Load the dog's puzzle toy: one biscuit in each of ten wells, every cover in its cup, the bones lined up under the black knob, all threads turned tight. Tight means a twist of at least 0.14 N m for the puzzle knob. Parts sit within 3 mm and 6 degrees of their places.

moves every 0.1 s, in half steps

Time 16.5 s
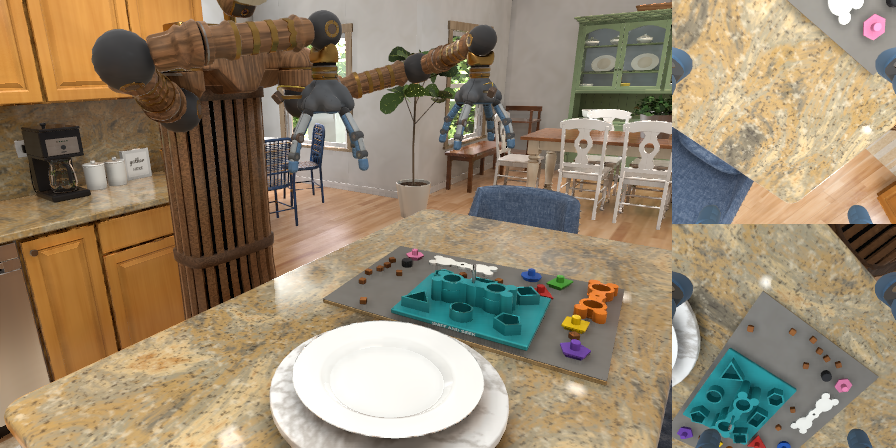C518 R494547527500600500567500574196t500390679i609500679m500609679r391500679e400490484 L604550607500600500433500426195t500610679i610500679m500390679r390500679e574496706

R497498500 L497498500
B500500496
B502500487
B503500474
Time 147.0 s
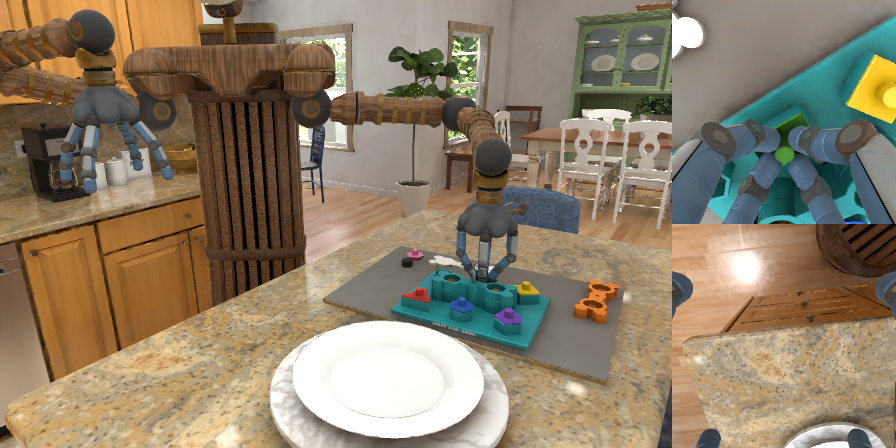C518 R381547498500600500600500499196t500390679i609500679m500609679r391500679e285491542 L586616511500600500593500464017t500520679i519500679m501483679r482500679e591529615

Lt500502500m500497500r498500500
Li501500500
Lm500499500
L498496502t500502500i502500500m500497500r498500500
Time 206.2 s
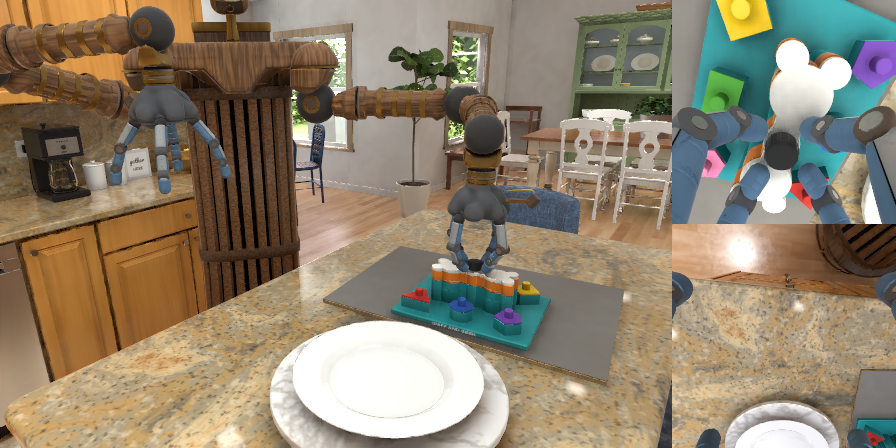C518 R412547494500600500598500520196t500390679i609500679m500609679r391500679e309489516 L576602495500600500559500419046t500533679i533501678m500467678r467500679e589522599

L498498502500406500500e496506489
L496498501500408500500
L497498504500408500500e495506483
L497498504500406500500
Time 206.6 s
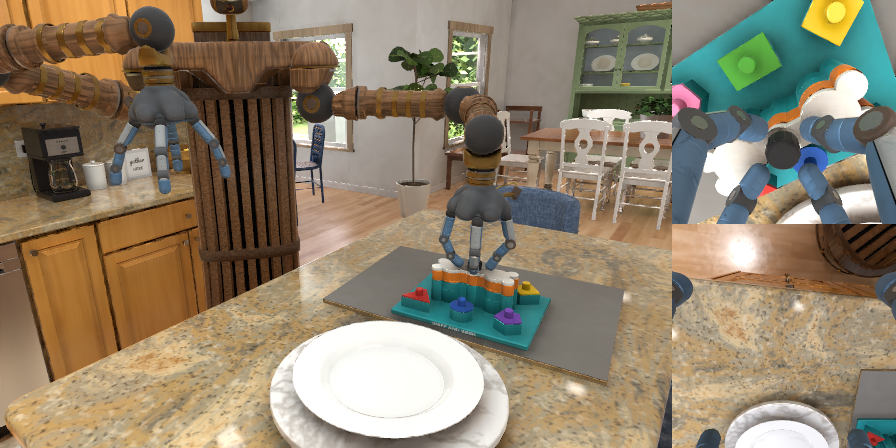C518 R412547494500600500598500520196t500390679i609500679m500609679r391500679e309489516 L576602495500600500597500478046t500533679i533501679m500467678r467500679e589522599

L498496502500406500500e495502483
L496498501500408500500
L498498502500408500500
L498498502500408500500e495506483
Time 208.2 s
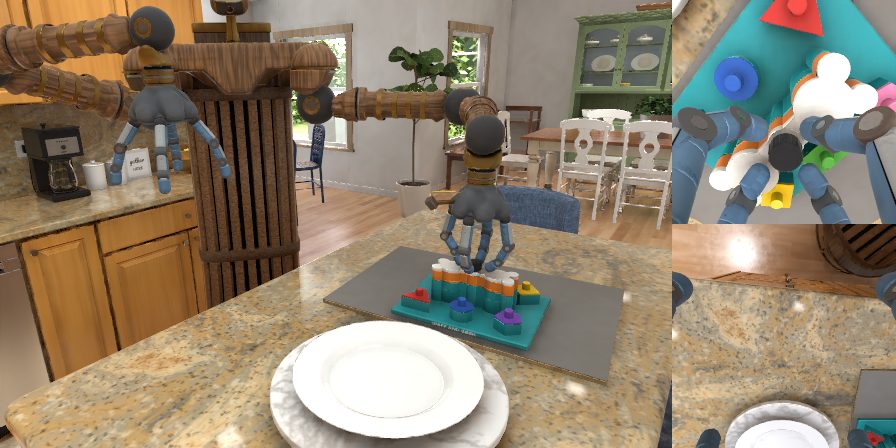C518 R412547493500600500598500520196t500390679i609500679m500609679r391500679e310489516 L576602495500600501414499551046t500533679i533500678m500467678r467500679e589523599

L498496502500408500500e496506489
L498498502498406500500
L498498502498406498500e496508489
L495498503500408500500t500497500i498500500m500502500r503500500
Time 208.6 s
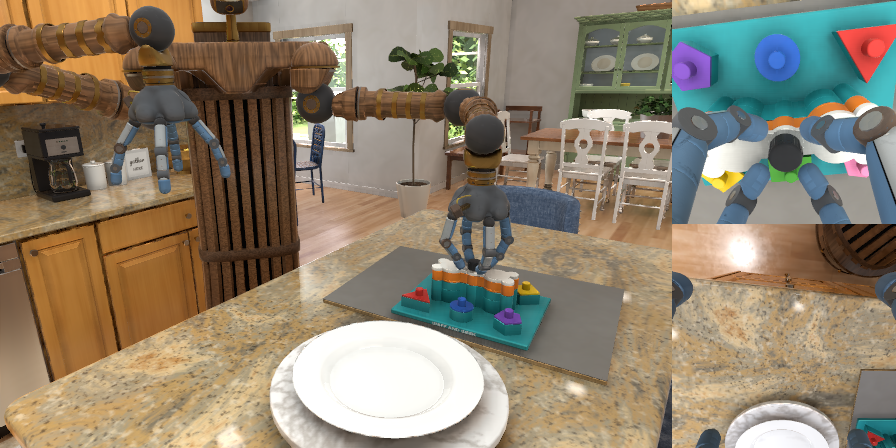C518 R412547493500600500598500520196t500390679i609500679m500609679r391500679e309489516 L576601495500600500400500492046t500533679i533500678m500467678r467500679e589523599

L495498503500408500500t500495500i496500500m500504500r505500500e496508489
L497500504500408500500t500495500
L498498502500408500500t500495500i496499500m500504500r505500500e496508489
L498498502500406500500t500495500i496499500m500504500r505500500
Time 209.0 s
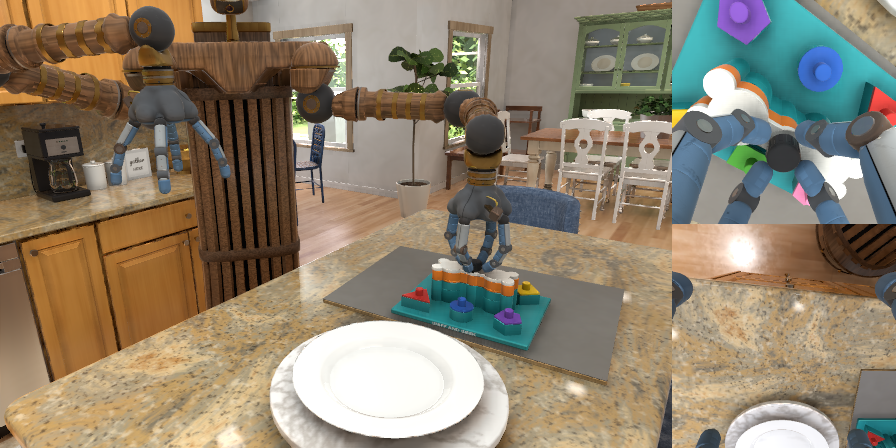C518 R412547493500600500598500520196t500390679i609500679m500609679r391500679e309489516 L576602495500600500429500429036t500527679i529500679m500471679r472500679e589524599

L498498502500430500500t500495500i496500500m500504500r505500500e496506489
L496500501500470500500t500495500i495500500m500504500r505500500
L498500502500518500500t500495500i495500500m500504500r505500500
L496498501500564500500t500494500i495500500m501500500r501500500e495504485
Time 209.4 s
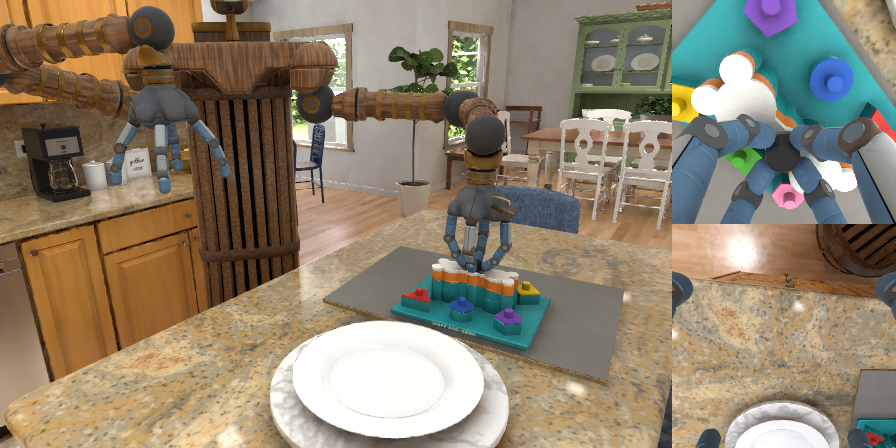C518 R412547493500600500598500520196t500390679i609500679m500609679r391500679e309489516 L576602495499600500443500418027t500521680i524500679m499475679r477500680e589524599

L497498504498588500500t500500499i495500500r500500499
L497500504498594500500t500496498i497500498m501505498r506500497e496504487
L498500502500592500500t500492496i491500495m500513495r514500494
L498498502500592498500t500487493i485500491m500518491r519499490e495504485
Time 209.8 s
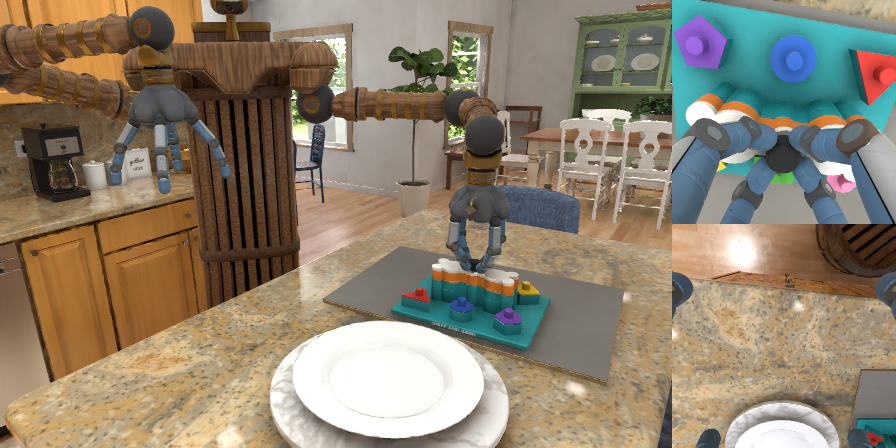C518 R412547493500600500598500520196t500390679i609500679m500609679r391500679e309489516 L575602495499600500403500474025t500520679i521500678m500476679r477501679e589524599

L498498502500594500500t500487492i484501491m500519490r521499489
L500498502500594500500t500487493e496502489
L500496502500592500500
L500496500500592500500i486499492m499517491r519498490e496498489
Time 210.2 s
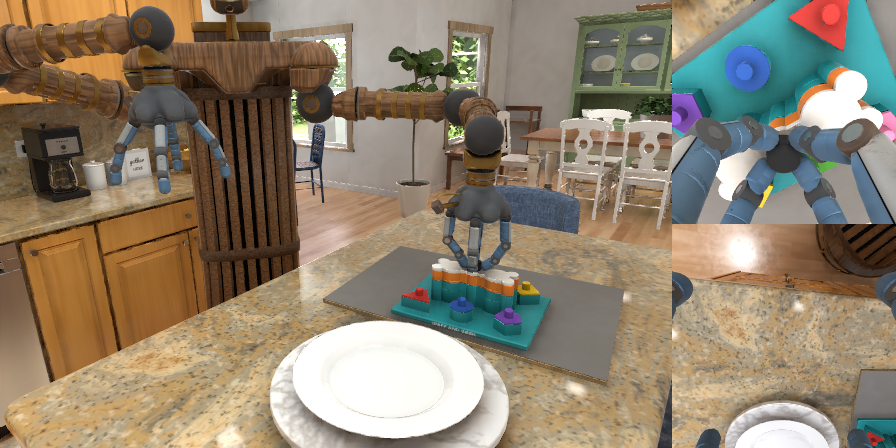C518 R412547493500600500598500520196t500390679i609500679m500609679r391500679e309489516 L575602495500600501410499543024t500520679i521501678m500476678r478501679e589524599

L500496500498594500500
L500496500498594500500e496504489
L500496498500592500500
L498496498500592500500e495500485
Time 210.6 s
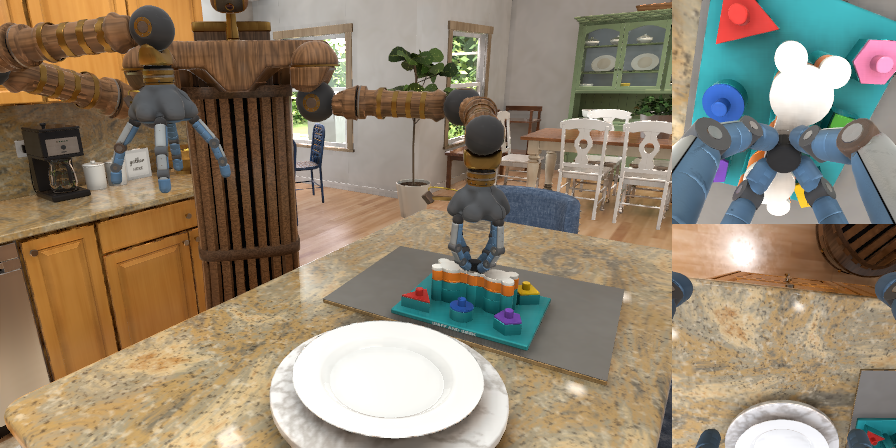C518 R412547494500600500598500520196t500390679i609500679m500609679r391500679e309488515 L576602495499600501459499591024t500520679i521501678m500477678r478502679e589523599

L498496498498594500500
L498496498498594500500e496504489
L498496498498592500500
L498496498498592500500e495502483
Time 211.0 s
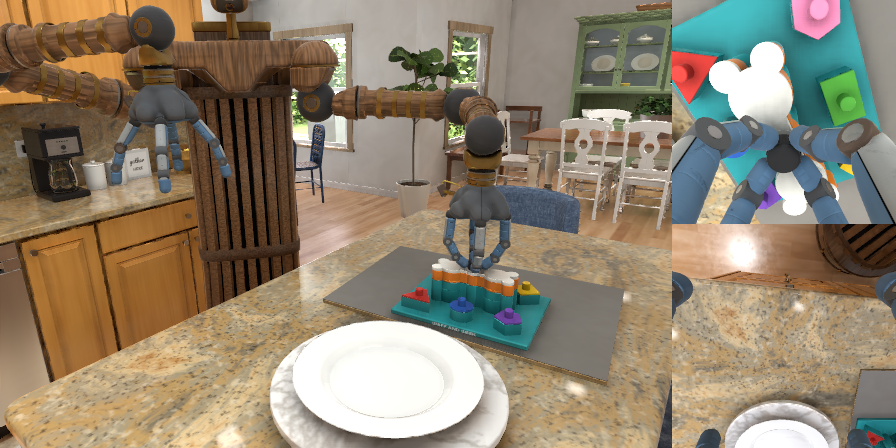C518 R413547494500600500598500520196t500390679i609500679m500609679r391500679e309488515 L576602495500600501528500596024t500520679i521501678m500477678r478501679e589523599

L496496497498594500500
L496496497498594500500e495504483
L496496497498592500500m498517492r519497490
L494496497498592500500e495500483
